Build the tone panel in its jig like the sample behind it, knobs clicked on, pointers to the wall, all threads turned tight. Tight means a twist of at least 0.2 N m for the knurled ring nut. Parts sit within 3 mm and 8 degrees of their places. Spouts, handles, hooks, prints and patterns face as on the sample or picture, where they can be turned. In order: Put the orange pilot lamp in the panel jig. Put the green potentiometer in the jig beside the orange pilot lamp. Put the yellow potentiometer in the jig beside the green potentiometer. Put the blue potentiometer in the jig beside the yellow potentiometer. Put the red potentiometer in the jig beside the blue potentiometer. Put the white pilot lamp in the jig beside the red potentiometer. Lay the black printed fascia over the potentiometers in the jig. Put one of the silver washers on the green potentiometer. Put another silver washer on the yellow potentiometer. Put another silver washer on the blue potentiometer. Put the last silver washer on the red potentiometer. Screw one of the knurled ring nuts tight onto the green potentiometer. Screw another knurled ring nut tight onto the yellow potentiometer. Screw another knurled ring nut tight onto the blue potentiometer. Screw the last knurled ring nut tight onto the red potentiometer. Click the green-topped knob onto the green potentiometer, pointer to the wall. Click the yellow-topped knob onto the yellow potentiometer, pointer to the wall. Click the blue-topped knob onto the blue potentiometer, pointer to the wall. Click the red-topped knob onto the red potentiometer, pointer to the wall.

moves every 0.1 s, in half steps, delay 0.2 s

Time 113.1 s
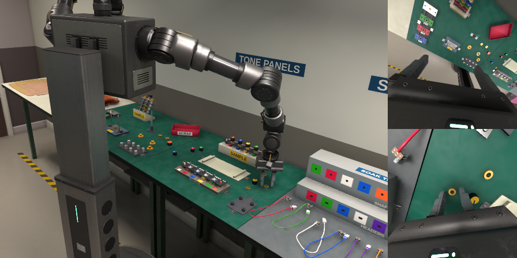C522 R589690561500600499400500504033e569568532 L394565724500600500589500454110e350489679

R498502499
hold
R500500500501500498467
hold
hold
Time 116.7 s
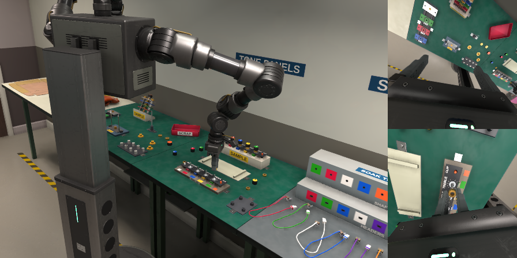C522 R530672563500600500468500405018e570564531 L393565724500600500589500454110e350489679

R500534500
R500536500e496516512
R500532500
R500526500
R498520499
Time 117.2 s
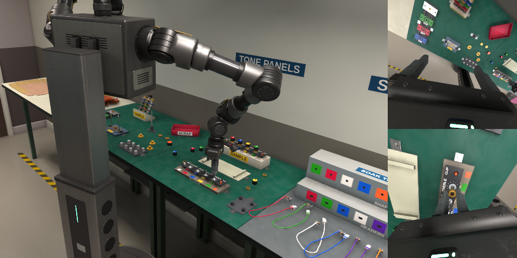C522 R530678563500600500468500405018e569567533 L393565724500600500589500454110e350489679

R498516499
R500510500
R500506500
R500504500
hold
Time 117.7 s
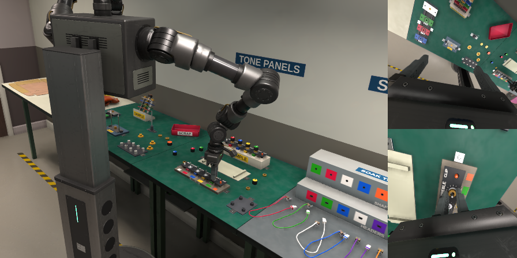C522 R530683562500600500468500405018e569570534 L393565724500600500589500454110e350489679

hold
R500504500499548502500
R500504500500598503500
R500504500500626500500
R501504498500628500500e498506493
R501504498500628500500
